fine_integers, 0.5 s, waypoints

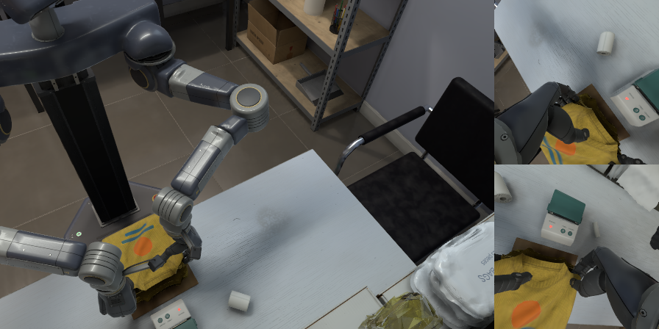R 496 -72 100, -56 18 -81, 77 -25 -58, 0, tips 15 40 124, 21 54 126, 4 54 125, -13 49 121, -27 50 110. L 488 54 105, 0 -57 -82, 0 -82 57, 62, tips 15 -8 124, 21 -85 125, 4 -85 125, -13 -86 121, -27 -88 109. Base. Camera 888 -49 1070, -48 36 -80, 53 85 7
49568,-7226,9980,-20991,-15222,4920,0,1486,3967,12353,2064,5374,12552,403,5357,12464,-1251,4851,12122,-2750,5021,10967,48804,5376,10518,25300,-20,-17,6183,1456,-846,12427,2140,-8524,12546,403,-8535,12539,-1271,-8576,12148,-2718,-8849,10906,0,0,0

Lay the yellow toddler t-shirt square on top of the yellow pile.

50028,-7119,10070,-20994,-15228,4911,0,1536,4558,12157,2110,5024,12383,415,5222,12398,-1251,4911,12148,-2743,5017,10967,48824,5334,10540,25301,-20,-17,6205,1459,-822,12425,2135,-8542,12546,407,-8468,12545,-1265,-8540,12149,-2708,-8847,10907,-1,1,0
